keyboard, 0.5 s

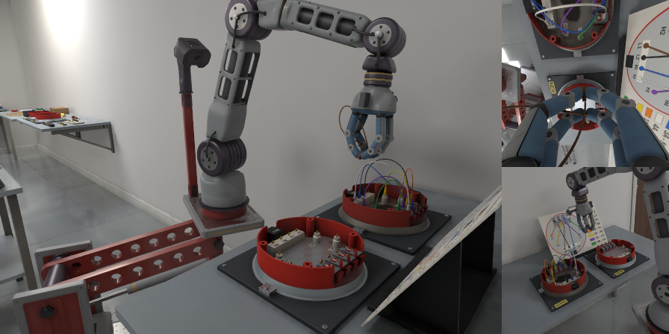R 264 182 749, -11 99 -6, 66 2 -75, 0, tips 18 -9 144, 18 6 145, -18 7 145, -18 -8 145. Base. Camera 414, -1 27 96, 100 2 0

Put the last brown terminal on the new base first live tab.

> a46 f9 s102 k10 e1 j11
